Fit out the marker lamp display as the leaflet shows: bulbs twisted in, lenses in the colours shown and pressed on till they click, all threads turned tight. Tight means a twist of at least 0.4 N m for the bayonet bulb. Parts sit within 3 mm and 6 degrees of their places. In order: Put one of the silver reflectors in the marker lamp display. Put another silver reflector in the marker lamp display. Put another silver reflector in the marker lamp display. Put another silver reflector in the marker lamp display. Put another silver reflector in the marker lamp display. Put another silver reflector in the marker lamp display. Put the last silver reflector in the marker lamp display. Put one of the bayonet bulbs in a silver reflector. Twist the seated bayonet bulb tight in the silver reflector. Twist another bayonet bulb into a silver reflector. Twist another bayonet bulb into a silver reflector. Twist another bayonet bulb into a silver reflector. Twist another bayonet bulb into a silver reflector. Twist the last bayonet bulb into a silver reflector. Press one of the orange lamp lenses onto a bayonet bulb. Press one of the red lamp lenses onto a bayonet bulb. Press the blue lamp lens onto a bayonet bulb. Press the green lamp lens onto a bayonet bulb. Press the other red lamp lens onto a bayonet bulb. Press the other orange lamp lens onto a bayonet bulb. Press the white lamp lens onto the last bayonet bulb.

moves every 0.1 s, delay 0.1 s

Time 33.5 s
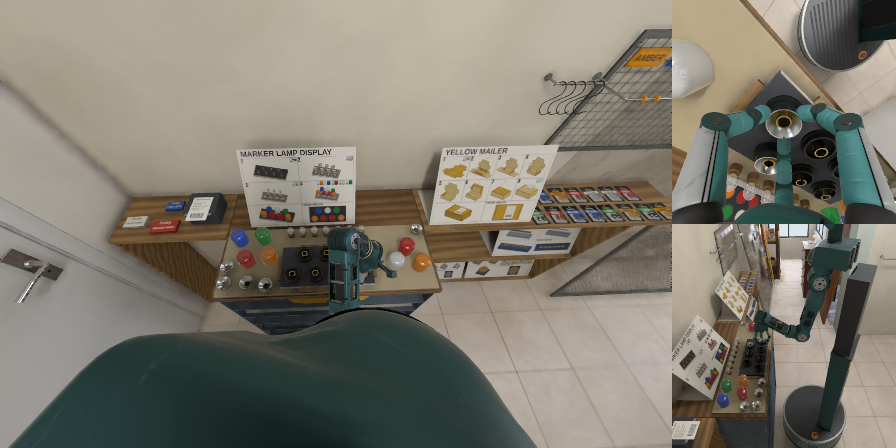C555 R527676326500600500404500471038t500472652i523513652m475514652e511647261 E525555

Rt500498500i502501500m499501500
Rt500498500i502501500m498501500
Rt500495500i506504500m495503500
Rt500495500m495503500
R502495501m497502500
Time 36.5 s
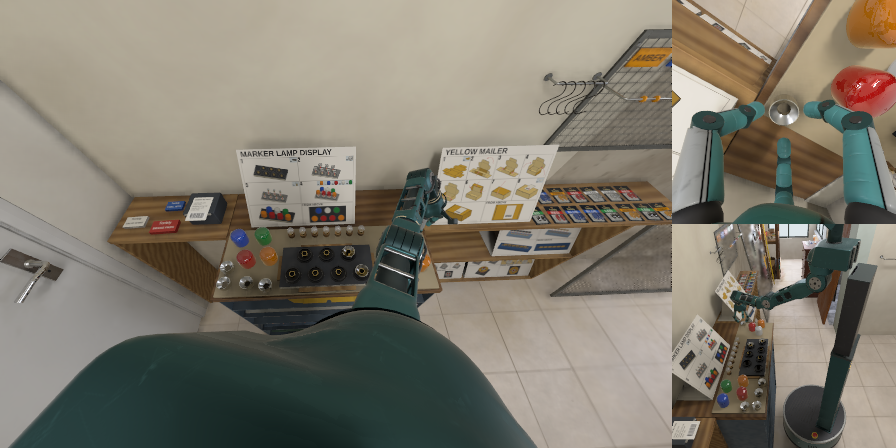C555 R584677372500600500401500489054t500465653i531518652m470517653e540608311 E525555

R500515500t500503500i498499500m503499500
R500508500t500509500i493496500m507496500
R500503500t500512500i490494500m510494500
R500501500t500503500i498499500m502499500
Rt500504499i494497498m506496498
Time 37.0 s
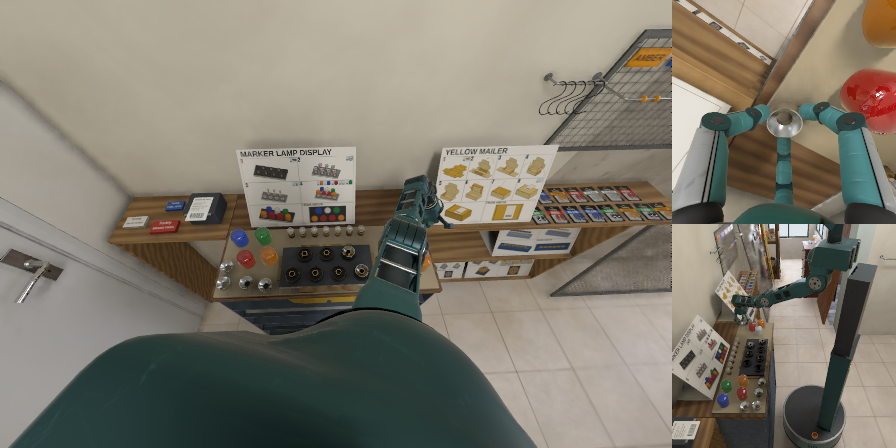C555 R584682373500600500401500489039t500473653i525514653m475514653e541606313 E525555

Rt500509496i488493494m513493494
Rt500512495i484491493m516491493
R500498500
R500489500m515491493
R499479500
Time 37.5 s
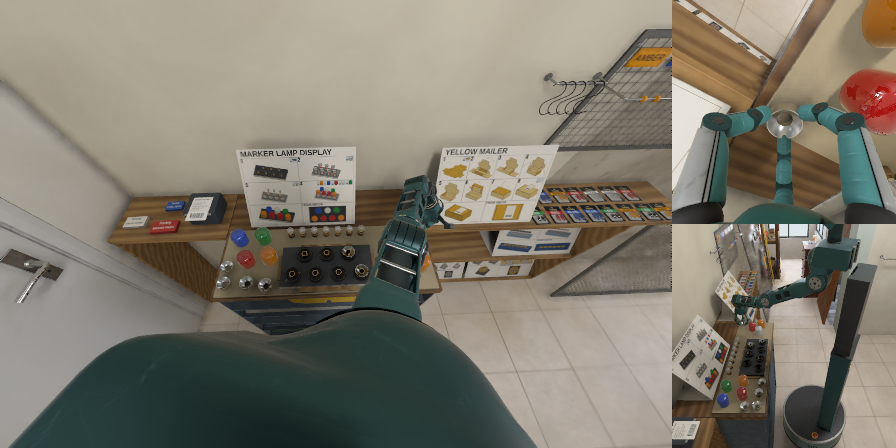C555 R583680372500600500401500489037t500475652i524514652m476514652e540607312 E525555

R492473495500499500500t500511496m516491493
R483472490500498500500t500511495i484491493m517490492
R475475485500497500500t500512495i483490492
R465480478500495500500
R456488473499494501500
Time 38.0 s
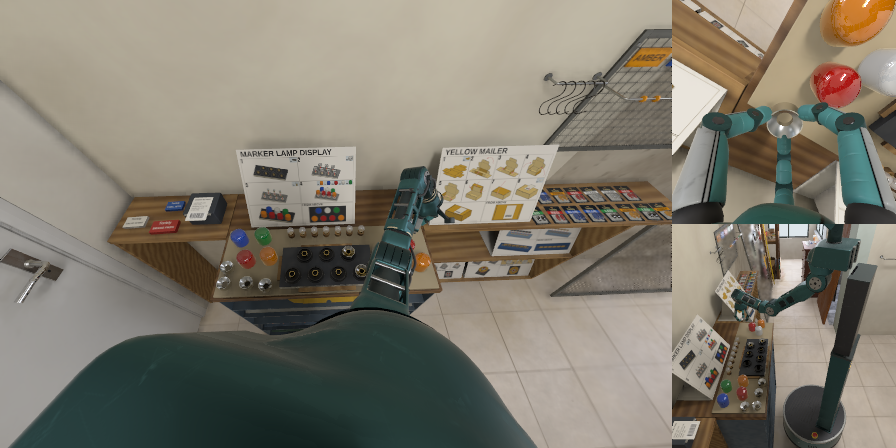C555 R573667366501600501401501485036t500475651i524514652m477514652e533622302 E525555

R452494471499493501500
R451498471499493500500
R451501470499492500500
R452501470499491501500
R452501471499491501500
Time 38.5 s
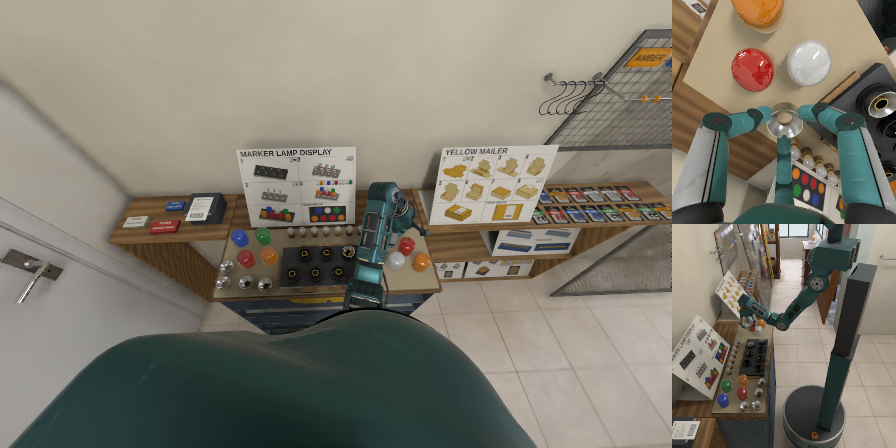C555 R548665350501600501404501471036t500475651i524514652m477514652e519637287 E525555

R452501471499490501500
R452501471499489500500
R452501471499488500500
R451500471499487501500
R453502472499486501500
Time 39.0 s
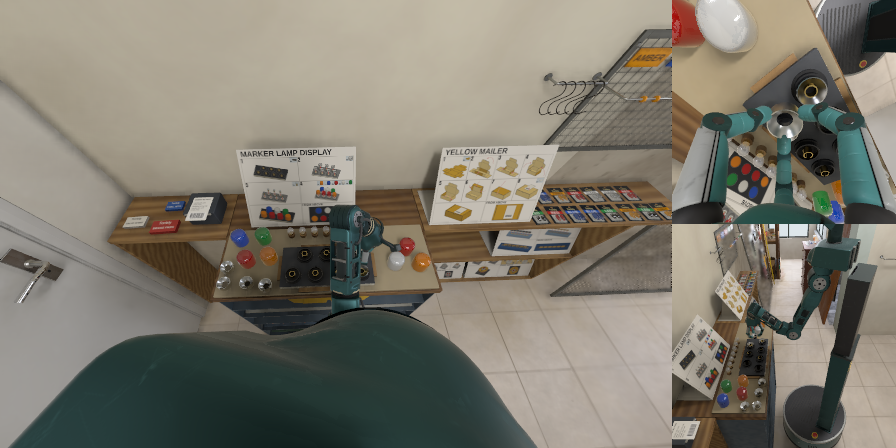C555 R522665335501600501413501451036t500475651i524514652m477514652e509644271 E525555

R458508474499486501500
R466513479499489501500
R480516488500494501500
R492514496500497500500
R498508500
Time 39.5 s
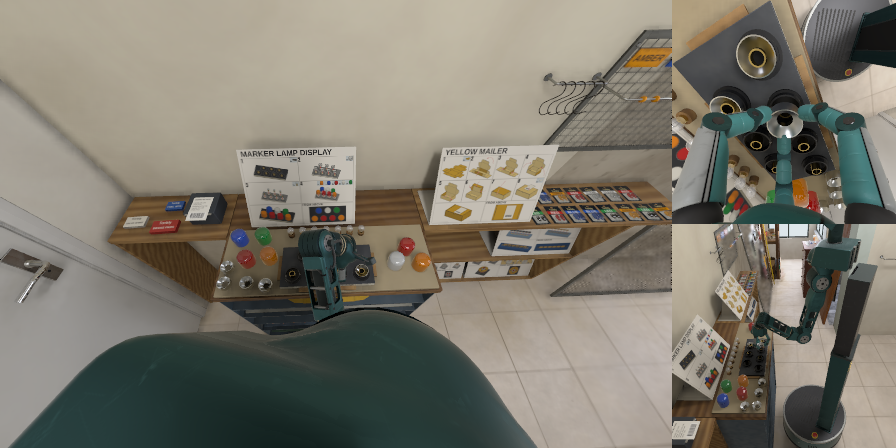C555 R507671326501600501422501438036t500475651i524514652m477514652e507647259 E525555

hold
R500500501500500501500
R500500500
hold
R501500500500501500500
R501501500500502500500
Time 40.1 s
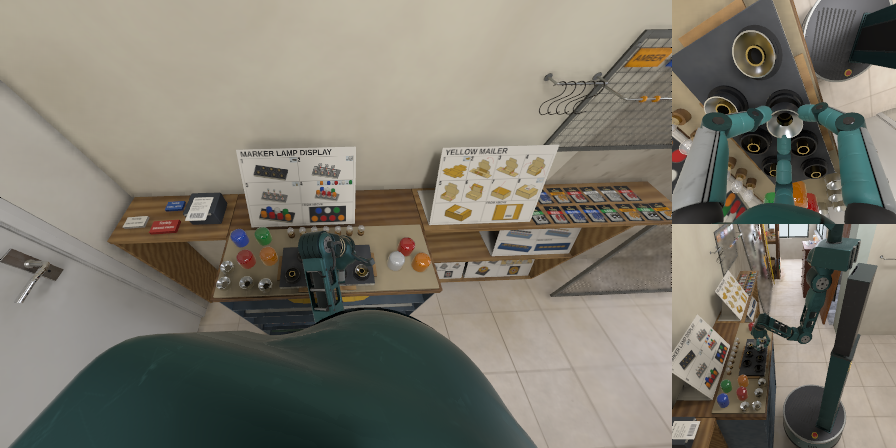C555 R507672326500600500422500438036t500475651i524514652m477514652e507647259 E525555

R501502500500502500500
R500504499
R500505499
R500506500
R500506500
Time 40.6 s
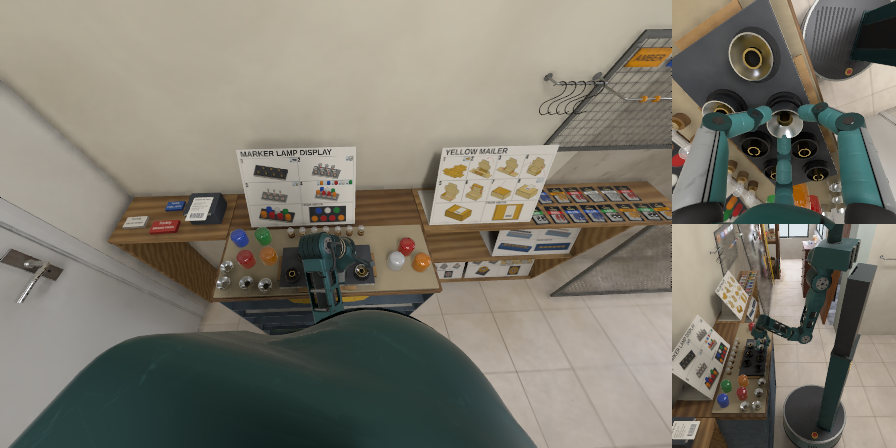C555 R507673325500600500421500439036t500475651i524514652m477514652e507647258 E525555

R500505500
R500504500
R500503500
R500502500t500507497i489495496m511494495
R500501500t500501500i498499500m502499500
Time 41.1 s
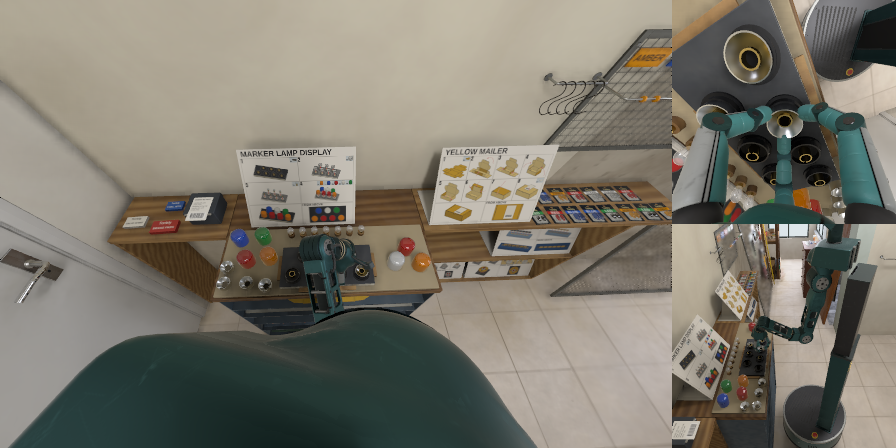C555 R507676325500600500421500439036t500475651i524514652m477514652e508647257 E525555

R500501500t500499500i501500500m499500500
Rt500499500i501501500m499501500
Rt500498500i501501500m499501500
Rt500498500i502501500m498501500
Rt500494500i505503500m495503500
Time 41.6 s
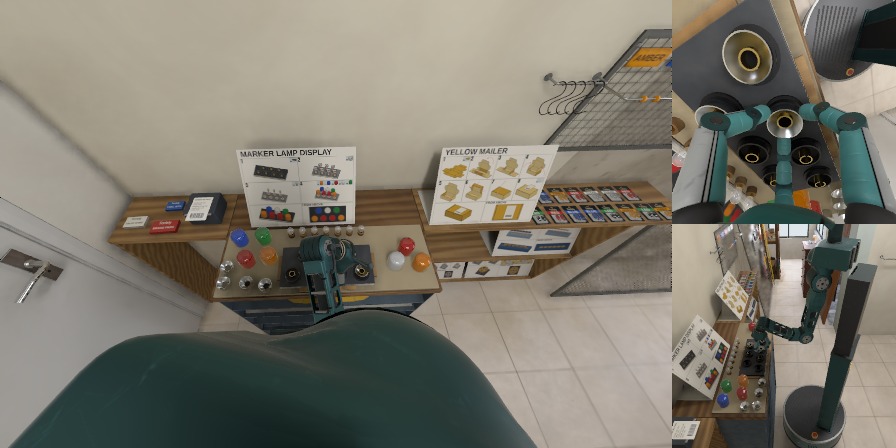C555 R507676326500600500421500439041t500472652i526515652m475515652e508647257 E525555

Rt500494500
R499496500i503502500m497502500
R496487499500498500500
R488481498500494500500t500498500m499500500
R475481496499488500500
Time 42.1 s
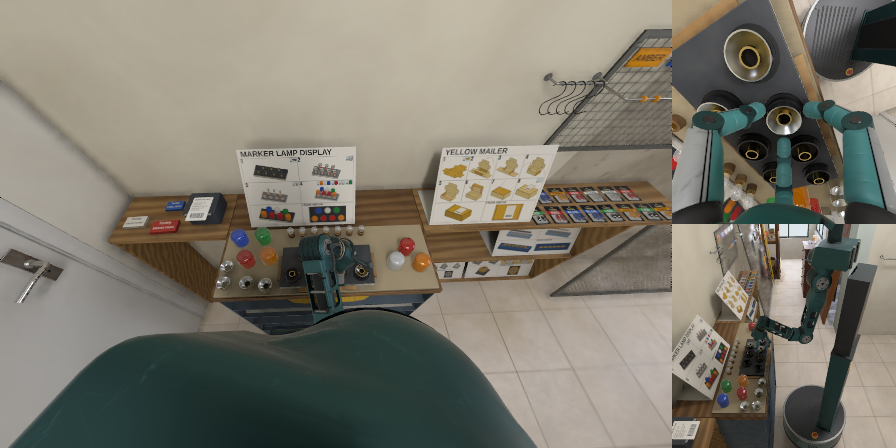C555 R506673325500600501422500438052t500466652i530517652m470517652e507647259 E525555

R465484495499484500500
R459490494500482500500
R457496493500481500500
R456499493500481500500
R456500494500481501500
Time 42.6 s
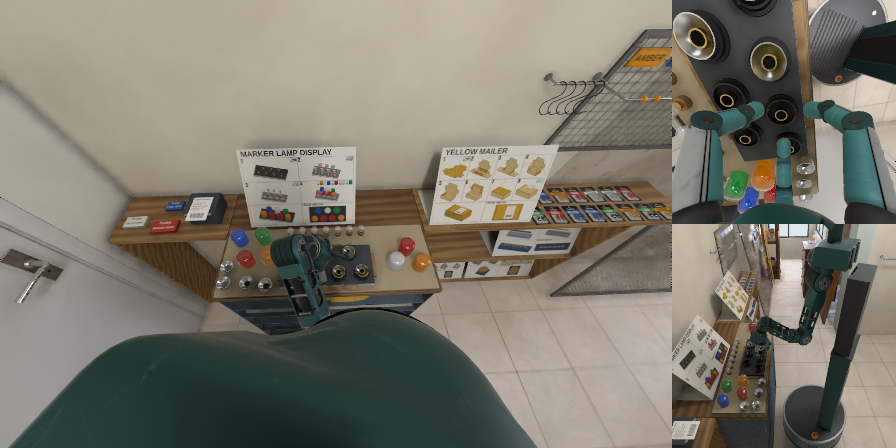C555 R486667322501600500445501417054t500465652i530517652m470518652e502647260 E525555

R455500494500481501500
R454500493500481501500
R452500493499481501500
R452500493499481501500
R454501493500482501500
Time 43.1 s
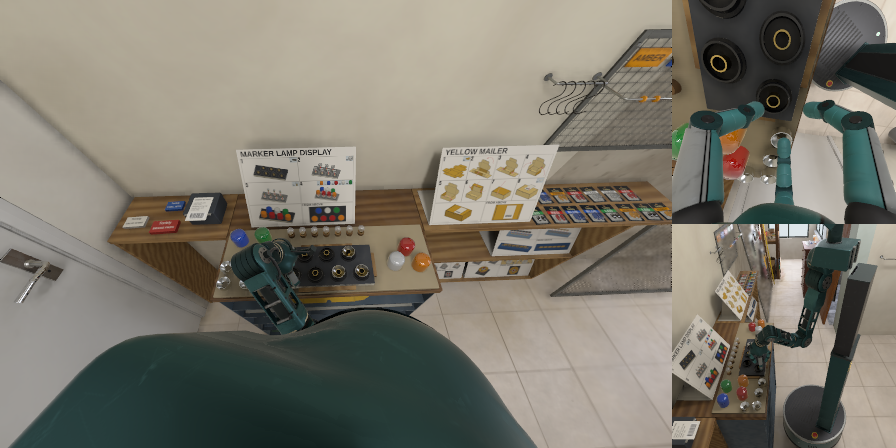C555 R461667318500600500478500403054t500464652i530517652m470518652e494645262 E525555

R460502494500485501500
R471503495500490501500
R483503497500495501500
R494502499500498501500
hold
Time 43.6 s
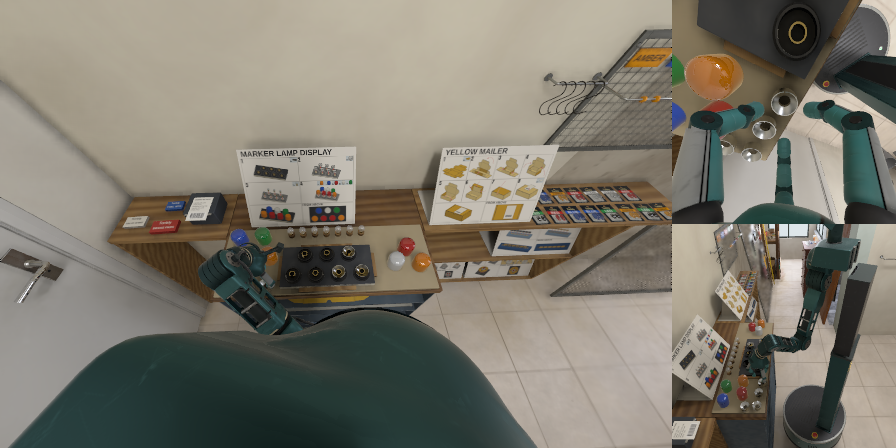C555 R445668316500600500498500400054t500464652i530517652m470518652e489644262 E525555

R501500500500500500500
R500500500
hold
R500503500
R502510500
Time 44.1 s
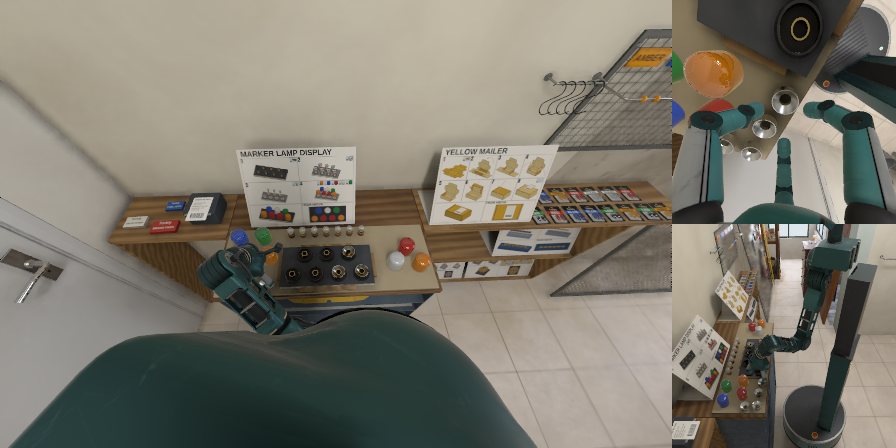C555 R445668316500600500498500400054t500464652i530517652m470518652e489644262 E525555

R504518500
R504524499
R502525499
R501520500
R500513500t500504500i497498500m504498500
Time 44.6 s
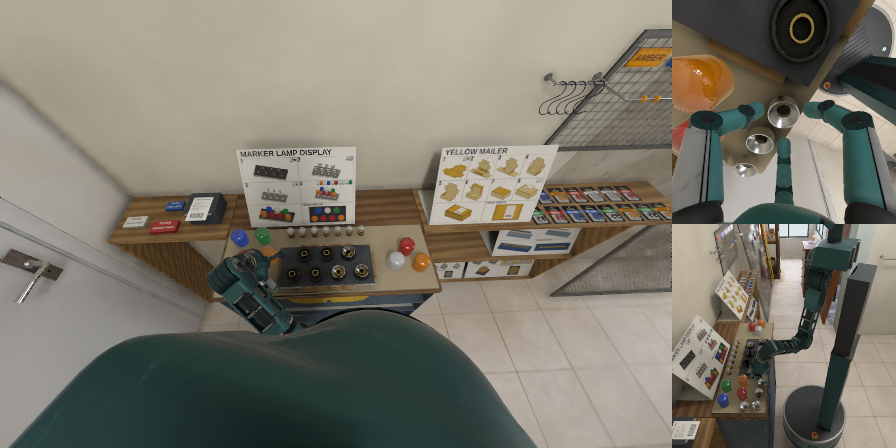C555 R446679315500600500498500400054t500464652i530517652m470518652e493645259 E525555

R500507500t500509500i492495500m509495500
Rt500511500i490494500m510494500
Rt500502500i499499500m501499500
R500500500t500503499i494497498m506497498
Rt500508496i488493494m513493494
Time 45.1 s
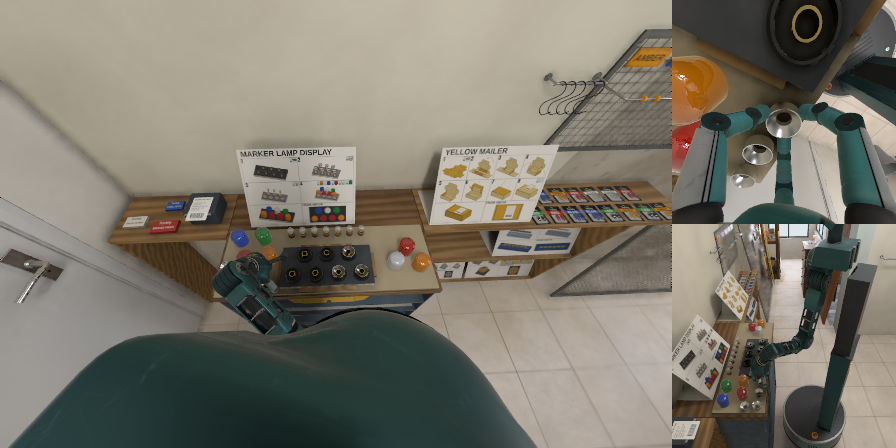C555 R446682316500600500498500400041t500471652i525514652m475514653e494645259 E525555

Rt500513495i482490492m518490492
R501496500500501500500
R503487500
R510477502500503500500i484491493
R522471505500506500500
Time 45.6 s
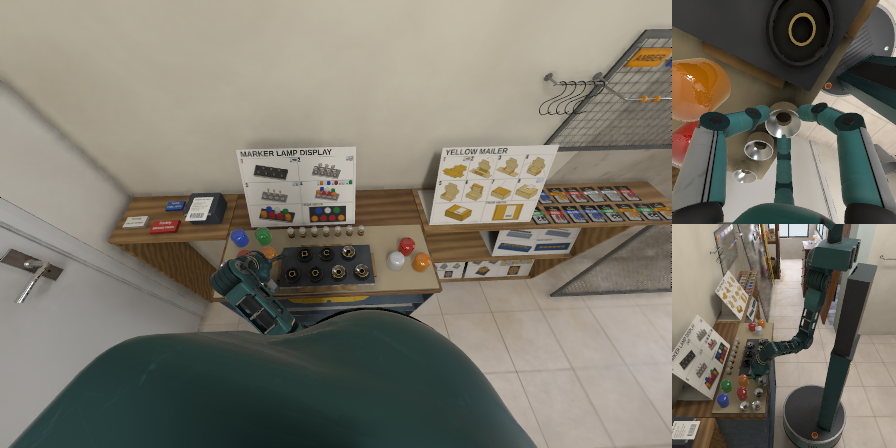C555 R448676316500600500495500400037t500473651i523514652m477513652e493645259 E525555

R534472507500510500500
R544479509500513500500
R550487510500515499500
R552494511500516499500
R552499511500517499500
